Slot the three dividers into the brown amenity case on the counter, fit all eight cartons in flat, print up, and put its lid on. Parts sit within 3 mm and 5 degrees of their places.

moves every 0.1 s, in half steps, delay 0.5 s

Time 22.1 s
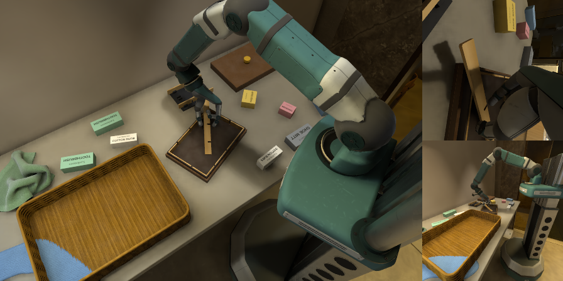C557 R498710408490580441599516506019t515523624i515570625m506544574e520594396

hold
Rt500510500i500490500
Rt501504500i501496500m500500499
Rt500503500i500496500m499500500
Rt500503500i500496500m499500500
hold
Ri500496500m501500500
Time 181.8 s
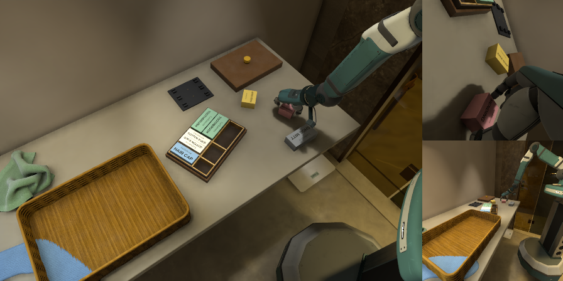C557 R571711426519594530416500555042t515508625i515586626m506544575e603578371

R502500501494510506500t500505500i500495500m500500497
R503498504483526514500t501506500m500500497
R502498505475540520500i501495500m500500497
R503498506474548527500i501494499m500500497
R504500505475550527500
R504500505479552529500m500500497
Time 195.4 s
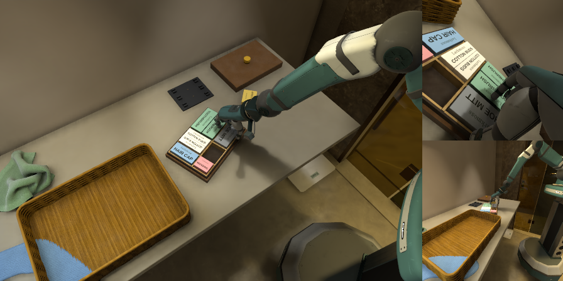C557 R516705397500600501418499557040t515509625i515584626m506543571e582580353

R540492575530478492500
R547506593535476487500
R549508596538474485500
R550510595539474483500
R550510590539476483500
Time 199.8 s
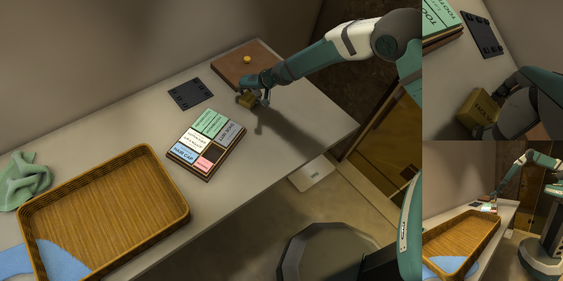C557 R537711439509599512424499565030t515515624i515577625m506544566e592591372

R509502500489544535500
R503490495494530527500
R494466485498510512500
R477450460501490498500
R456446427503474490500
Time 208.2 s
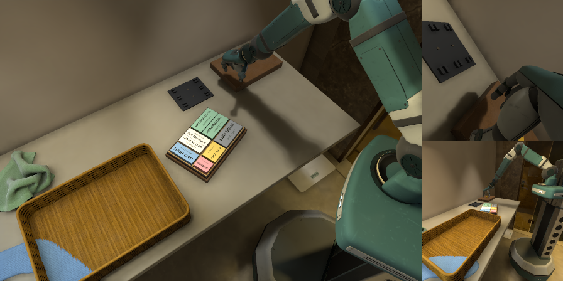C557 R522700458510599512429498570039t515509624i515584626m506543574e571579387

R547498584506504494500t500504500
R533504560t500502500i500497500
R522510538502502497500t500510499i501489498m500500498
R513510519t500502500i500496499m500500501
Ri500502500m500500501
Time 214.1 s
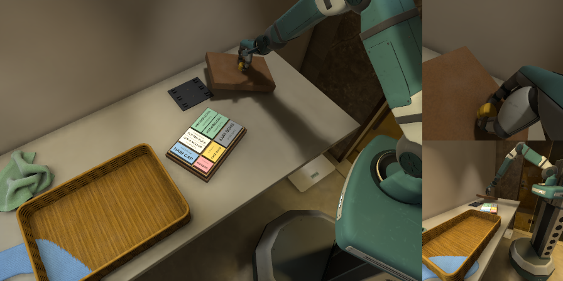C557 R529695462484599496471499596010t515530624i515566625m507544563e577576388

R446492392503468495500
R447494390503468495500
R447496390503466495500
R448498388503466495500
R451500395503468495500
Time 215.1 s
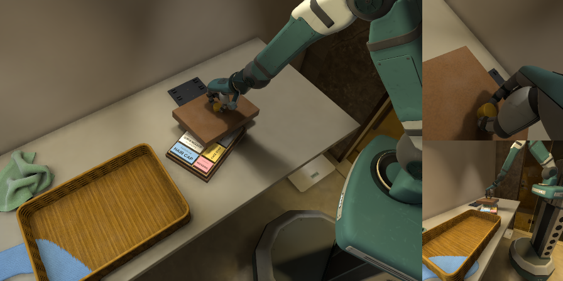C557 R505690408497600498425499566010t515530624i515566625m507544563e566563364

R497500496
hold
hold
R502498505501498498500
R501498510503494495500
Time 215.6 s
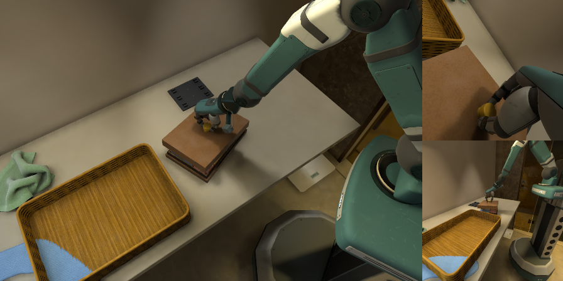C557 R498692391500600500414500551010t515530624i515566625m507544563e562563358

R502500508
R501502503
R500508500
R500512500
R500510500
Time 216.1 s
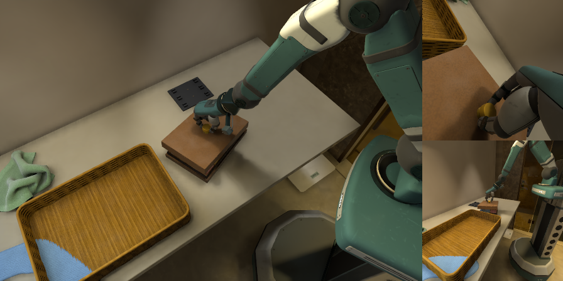C557 R498693391501600501413500550010t515530624i515566625m507544563e561563358

R502504501
hold
R500500500
hold
hold
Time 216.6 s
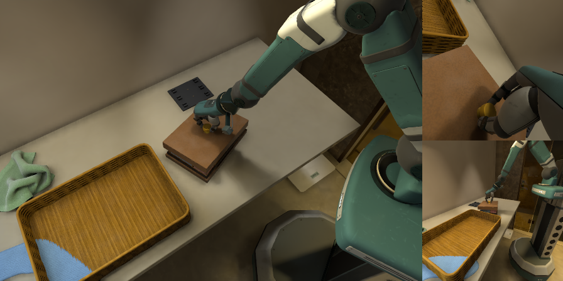C557 R498694392503600502412502548010t515530624i515566625m507544563e560564358

hold
R502500501
R502502501501498498500
R500504500
R500504500
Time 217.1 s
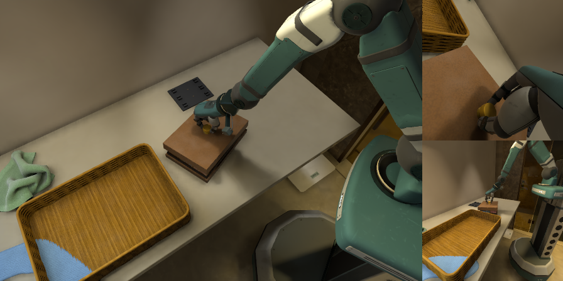C557 R498695392503600502412502548010t515530624i515566625m507544563e560565359

R501504498
R501502498
R502502497
R502502497
R500502496
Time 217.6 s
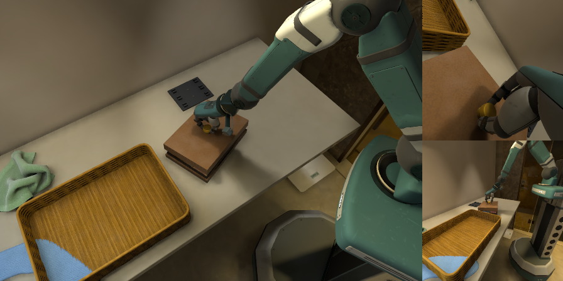C557 R498696392503600502412502548010t515530624i515566625m507544563e560565359

R499502497
R499504497
R498504499500500500500
R498506499
R500508500
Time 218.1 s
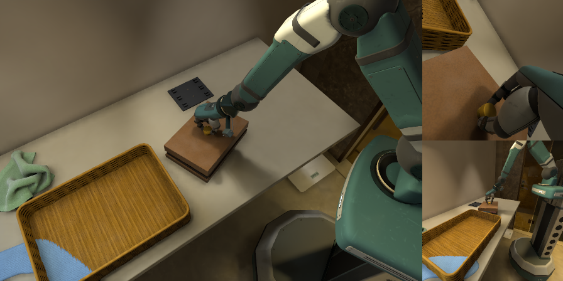C557 R498697392503600502412502547010t515530624i515566625m507544563e559566359

R501508498
R501506498
R501506498502500501500
R501508498503500504500
R500508500
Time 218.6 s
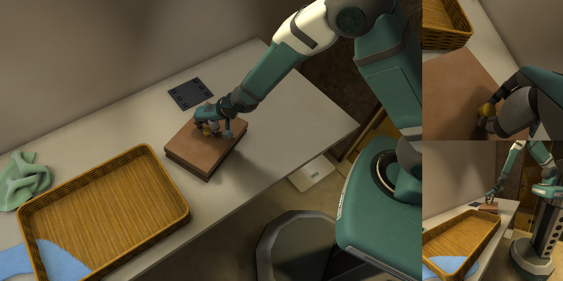C557 R498698391503600502412502547010t515530624i515566625m507544563e558567359

R500508500501500503500
R500506500
R501506498
hold
Rt503517495i503481494m500501499
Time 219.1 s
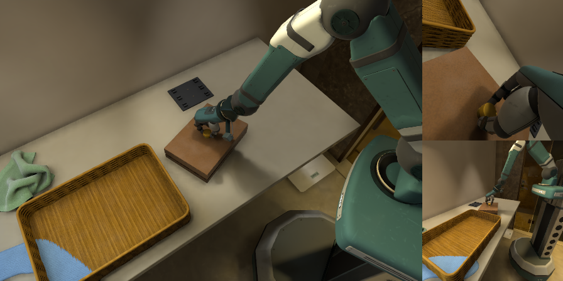C557 R498701391502600503412501547010t515530624i515566625m507544563e557568360

hold
hold
R500498500
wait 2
R500500500
Rt501511497i501489497
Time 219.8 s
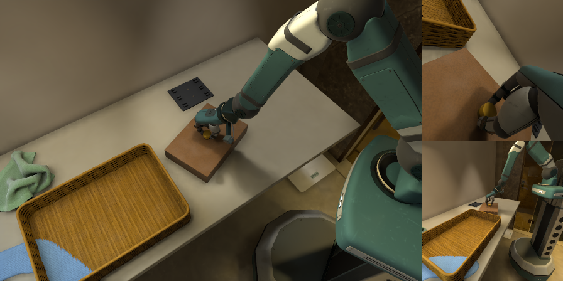C557 R498702391501600503412499547011t516530624i516566625m507545562e556569361

Rt500502500i500498500
Rt500498500i500502500
Rt500496500i500504500
Rt500491500i500508500m500499502
Rt500488500i500511500m500498506
Rt500491500i500506500m500498507
Rt500496500m500499507
Rm500500506
Rm500500505
R500490500
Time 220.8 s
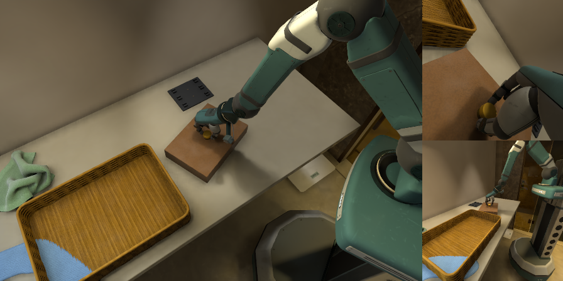C557 R498702391501600503412499547018t516525625i515570626m507545563e556569361

R503466499
R517438491
R547416474
R567408462499502502500
R574412459499504502500
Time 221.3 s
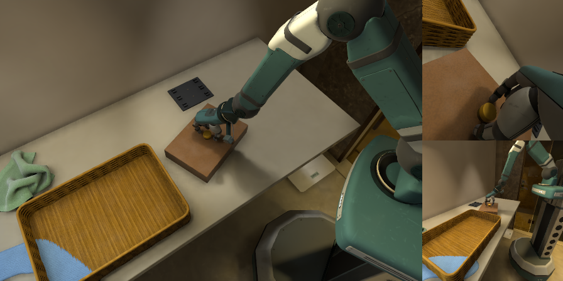C557 R498702391501600503412499547028t515517625i515577626m507543573e556569361

R567424462497504501500
R553442470
R536462481
R517482491
hold
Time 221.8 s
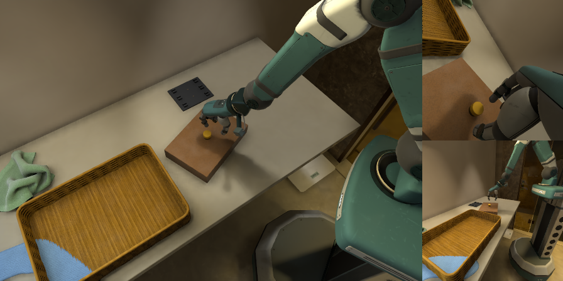C557 R506686386500600503412499548028t515517625i515577626m507543574e569556353

hold
hold
hold
hold
hold
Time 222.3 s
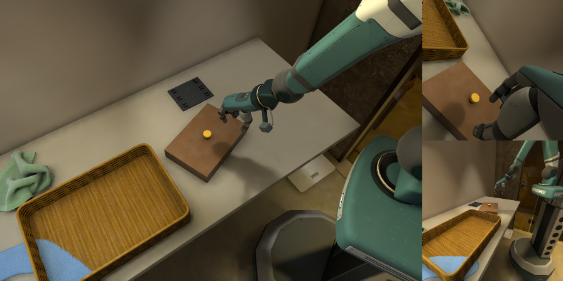C557 R518673380499600502413498549028t515517625i515577626m507543574e586546343

hold
hold
hold
hold
hold
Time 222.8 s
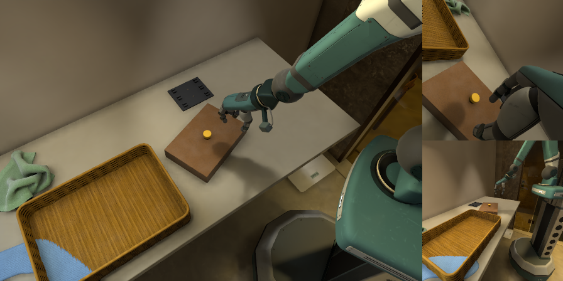C557 R518673380500600502413499549028t515517625i515577626m507543574e586546343

hold
hold
hold
hold
hold
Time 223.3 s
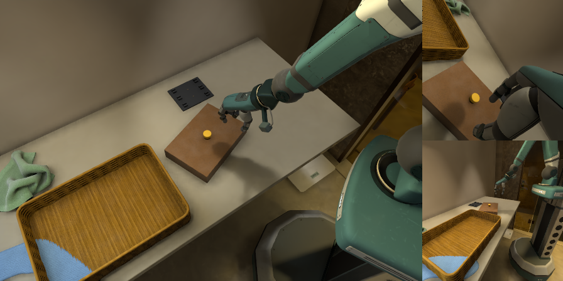C557 R518673380500600502413499549028t515517625i515577626m507543574e586546343

done
